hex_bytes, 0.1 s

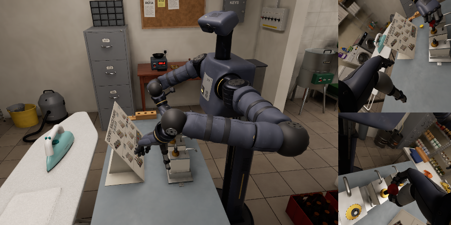R 6 597 964, 1 100 -1, 67 -1 -74, 29, tips 14 25 124, 24 69 125, 5 69 125, -10 43 56, -22 42 51. L -55 495 610, 0 100 0, 70 0 -71, 96, tips 15 12 123, 21 -106 124, 4 -106 125, -13 -107 122, -28 -104 102. Base. Camera 807, -1 46 89, 100 2 0

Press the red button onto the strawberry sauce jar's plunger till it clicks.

7FE7FC820800800800DCF80D8417C67F57D87E68007D87E6800800800800800800800800800800800800000800800800800800800800800800800800800800800800800800800
